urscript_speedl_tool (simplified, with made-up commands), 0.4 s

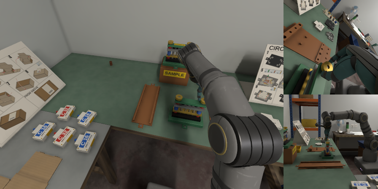R 264 410 397, 1 100 0, 88 -1 -48, 14, tips 13 21 104, 13 57 105, 6 38 53. Base. Camera 1346, 0 69 73, 100 0 0

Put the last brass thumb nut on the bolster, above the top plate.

speedl(in_tool([-0.001, 0.003, 0.001, 0.01, 0.00, -0.99]), a=5)
rq_move(202)
set_thumb([-0.002, -0.029, 0.006])
set_index([-0.003, 0.029, 0.007])
set_middle([0.000, 0.000, 0.000])
set_base([0.000, 0.000, 0.000])
